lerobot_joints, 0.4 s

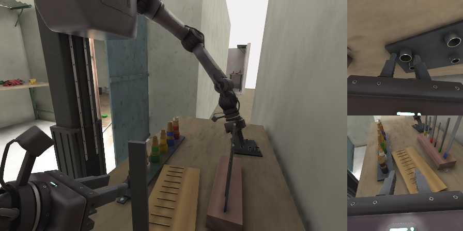R joints 31 75 -97 82 2 59 29, 305 -295 161, 16 91 -37, 98 -18 0, 38. L joints 54 39 -105 60 -20 -7 -91, 550 279 33, 37 -13 -92, 34 94 0, 36. Torso joints 932. Base. Camera 505 -512 379, -33 90 -28, 94 34 2
{"right_j1.pos": 30.7, "right_j2.pos": 75.0, "right_j3.pos": -96.5, "right_j4.pos": 82.4, "right_j5.pos": 2.2, "right_j6.pos": 58.6, "right_j7.pos": 28.9, "right_grip.pos": 34, "left_j1.pos": 53.8, "left_j2.pos": 39.1, "left_j3.pos": -105.0, "left_j4.pos": 59.5, "left_j5.pos": -20.0, "left_j6.pos": -6.6, "left_j7.pos": -90.7, "left_grip.pos": 32, "t1.pos": 931.5, "forward.pos": 0.0, "left.pos": 0.0, "turn_left.pos": 0.0}

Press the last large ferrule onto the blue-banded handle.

{"right_j1.pos": 30.7, "right_j2.pos": 75.0, "right_j3.pos": -96.5, "right_j4.pos": 82.3, "right_j5.pos": 2.2, "right_j6.pos": 58.6, "right_j7.pos": 28.9, "right_grip.pos": 34, "left_j1.pos": 52.7, "left_j2.pos": 37.6, "left_j3.pos": -105.1, "left_j4.pos": 56.9, "left_j5.pos": -19.1, "left_j6.pos": -5.7, "left_j7.pos": -91.0, "left_grip.pos": 32, "t1.pos": 931.5, "forward.pos": 0.0, "left.pos": 0.0, "turn_left.pos": 0.0}
